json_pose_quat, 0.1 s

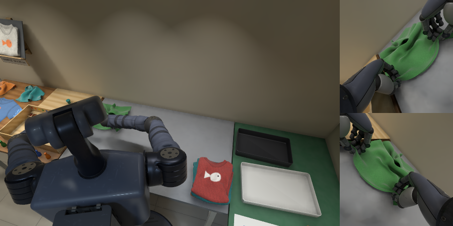R 623 92 18, 4 0 -100, 99 -10 4, 2, tips 17 42 122, 21 60 125, 4 58 124, -13 56 122, -28 58 109. L 686 267 18, 3 -2 -100, -83 55 -4, 2, tips 17 -43 121, 21 -59 125, 4 -59 125, -13 -55 122, -28 -58 109. Base. Camera -252 -196 1020, 69 -7 -72, -11 -99 -2
{"right": {"position": [0.623, 0.092, 0.018], "rotation": [0.014, 0.741, 0.671, 0.013], "gripper": 0.002, "thumb": [0.017, 0.042, 0.122], "index": [0.021, 0.060, 0.125], "middle": [0.004, 0.058, 0.124], "ring": [-0.013, 0.056, 0.122], "little": [-0.028, 0.058, 0.109]}, "left": {"position": [0.686, 0.267, 0.018], "rotation": [0.010, -0.472, 0.881, -0.018], "gripper": 0.002, "thumb": [0.017, -0.043, 0.121], "index": [0.021, -0.059, 0.125], "middle": [0.004, -0.059, 0.125], "ring": [-0.013, -0.055, 0.122], "little": [-0.028, -0.058, 0.109]}, "base": [0.000, 0.000, 0.000]}

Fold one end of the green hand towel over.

{"right": {"position": [0.623, 0.089, 0.034], "rotation": [0.025, 0.741, 0.671, 0.020], "gripper": 0.000, "thumb": [0.017, 0.054, 0.116], "index": [0.020, 0.048, 0.121], "middle": [0.005, 0.055, 0.123], "ring": [-0.013, 0.054, 0.122], "little": [-0.028, 0.057, 0.109]}, "left": {"position": [0.687, 0.266, 0.034], "rotation": [0.017, -0.472, 0.881, -0.023], "gripper": 0.000, "thumb": [0.017, -0.053, 0.117], "index": [0.020, -0.049, 0.122], "middle": [0.005, -0.055, 0.123], "little": [-0.028, -0.057, 0.109]}}
